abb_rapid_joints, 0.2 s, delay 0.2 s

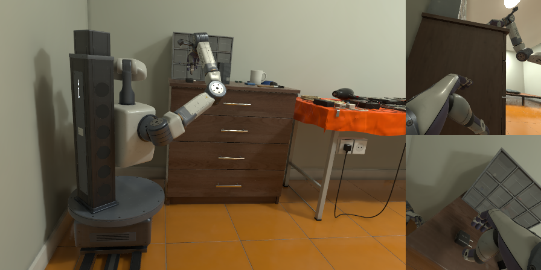R joints 116 9 -46 66 88 -93 12, 509 50 872, 13 20 -97, 55 80 24, 57, tips 15 10 125, 21 82 126, 4 82 125, -13 82 122, -27 82 109. L joints -4 19 34 110 118 -82 -25, 408 275 450, 9 -95 -31, -69 16 -71, 96, tips 15 12 123, 21 -106 124, 4 -106 125, -13 -107 122, -28 -104 102. Torso joints 120. Base. Camera -658 -1102 921, 73 64 -26, 67 -74 7
T_ROB_R: MoveAbsJ [116.1,8.5,-45.9,66.3,87.7,-93.0,11.5], vmax, fine, tool0;
T_ROB_R: g_MoveTo 56.9;
T_ROB_R: Set_thumb [15.0,10.5,124.5];
T_ROB_R: Set_index [21.4,82.4,125.5];
T_ROB_R: Set_middle [4.3,82.3,125.2];
T_ROB_R: Set_ring [-12.8,82.1,122.0];
T_ROB_R: Set_little [-27.2,81.6,109.3];
T_ROB_L: MoveAbsJ [-3.9,19.1,34.1,109.8,117.8,-81.8,-24.5], vmax, fine, tool0;
T_ROB_L: g_MoveTo 96.0;
T_ROB_L: Set_thumb [15.0,12.0,123.1];
T_ROB_L: Set_index [21.1,-105.6,124.2];
T_ROB_L: Set_middle [4.0,-106.2,125.3];
T_ROB_L: Set_ring [-12.6,-106.9,121.5];
T_ROB_L: Set_little [-28.2,-104.4,102.2];
Set_torso [120.3];
Set_base [0.0,0.0,0.0];

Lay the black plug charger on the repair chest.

T_ROB_R: MoveAbsJ [113.8,18.0,-38.7,79.6,87.9,-89.2,16.5], vmax, fine, tool0;
T_ROB_R: g_MoveTo 56.0;
T_ROB_R: Set_thumb [15.1,11.5,124.5];
T_ROB_R: Set_index [21.4,83.4,125.5];
T_ROB_R: Set_middle [4.3,83.1,125.1];
T_ROB_R: Set_ring [-12.8,83.1,122.0];
T_ROB_R: Set_little [-27.6,84.8,109.4];
T_ROB_L: MoveAbsJ [-3.8,19.2,34.1,109.9,117.8,-81.8,-24.5], vmax, fine, tool0;
Set_base [-0.2,-0.2,0.0];
